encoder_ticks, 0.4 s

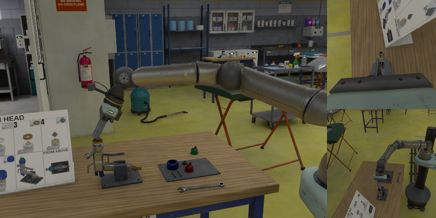R joints 48 75 77 56 116 -58 -12, 782 -222 1040, 48 13 -87, 27 -96 0, 12. Torso joints 590. Base. Camera 490 719 1383, 5 -96 -26, -100 -5 -2
2598,2898,2920,2685,3368,1384,1910,12,590,0,0,2048

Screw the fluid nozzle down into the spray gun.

2553,2800,2767,2769,3278,1446,2420,10,590,0,0,2048
